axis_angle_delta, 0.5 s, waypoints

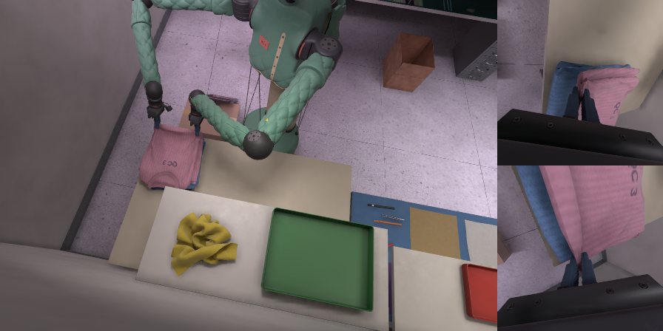R 752 -280 125, 41 25 -88, 75 46 48, 7. L 633 -86 125, 40 25 -88, 75 46 48, 7. Camera 1009 573 1434, -30 -23 -93, -67 74 4

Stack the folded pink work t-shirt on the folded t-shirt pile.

right position: -0.9 -0.6 -3.8; rotation: 0.47 -0.88 0.02 1.3; gripper: 0.6
left position: -0.8 -0.5 -3.7; rotation: 0.36 -0.93 0.06 1.5; gripper: 0.0
